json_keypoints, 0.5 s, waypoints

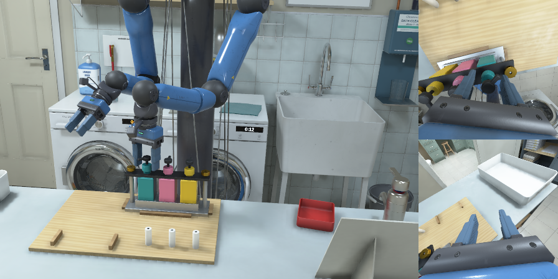R 413 -338 231, 69 -44 -57, -53 -85 0, 48. L 496 -88 162, 0 0 -100, -41 -91 0, 56. Base. Camera 1687 179 698, -93 -6 -35, -8 100 3
{"right": {"points": [329.3, -285.8, 300.1, 430.6, -309.3, 231.3, 394.6, -366.7, 231.2]}, "left": {"points": [496.0, -87.7, 281.8, 480.0, -122.2, 161.9, 511.2, -53.3, 161.7]}, "base": [0.0, 0.0, 0.000]}

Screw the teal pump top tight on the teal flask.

{"right": {"points": [329.0, -285.6, 300.2, 430.3, -309.2, 231.4, 394.3, -366.6, 231.4]}, "left": {"points": [499.5, -92.6, 281.9, 490.4, -129.4, 162.0, 509.7, -56.4, 161.9]}, "base": [-0.6, -0.4, 0.000]}
